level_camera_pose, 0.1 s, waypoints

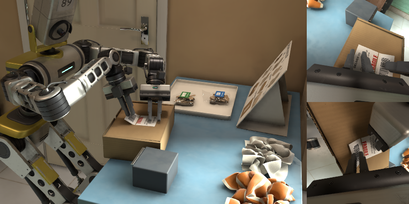R -78 605 1213, 34 93 -12, 91 -36 -20, 9. L 11 616 1194, -2 69 -72, -100 0 3, 20. Base. Camera 717, 0 42 91, 100 -1 0
R480651553534593488591464480009 L503654549498569428400500503020 B500500500

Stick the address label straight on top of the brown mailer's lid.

R481653553533594488592465480010 L504654550498571430400499503020
